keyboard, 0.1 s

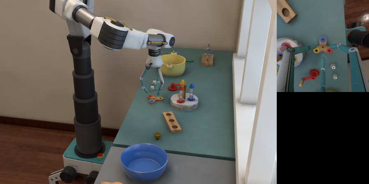R 72 872 1659, 0 100 0, -58 0 81, 52, tips 0 -32 199, 28 16 199, -28 16 200. Base. Camera 927, 0 47 88, 100 1 0

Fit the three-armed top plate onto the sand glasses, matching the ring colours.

> f2
